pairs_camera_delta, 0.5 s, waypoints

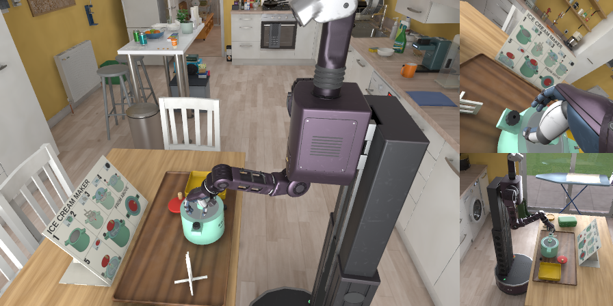R -116 209 1051, 2 82 57, -95 -17 28, 36, tips 12 15 104, 20 64 105, 6 64 105, -8 34 55, -18 34 49. Base. Camera 956, -2 -83 -56

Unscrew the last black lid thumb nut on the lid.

position x=-8 y=+25 z=-8 rotation rx=-0.6 ry=-1.4 rz=-0.9 grip=+1 thumb thumb_x=+0 thumb_y=+0 thumb_z=+0 middle middle_x=+0 middle_y=+0 middle_z=+0 ring ring_x=+0 ring_y=+0 ring_z=+1 little little_x=+0 little_y=+0 little_z=-1 | base forward=+0 left=+0 turn_left=+0.0
